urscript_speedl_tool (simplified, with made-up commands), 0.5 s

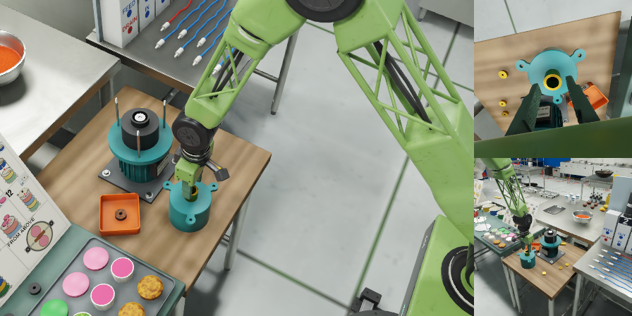R 21 1063 733, 0 100 0, -38 0 -92, 46. Base. Camera 1190, 10 78 62, 99 -12 0

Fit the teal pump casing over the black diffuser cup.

speedl(in_tool([-0.001, -0.001, 0.059, 0.00, 0.00, -0.02]), a=5)
rq_move(142)
set_base([0.000, 0.000, 0.000])
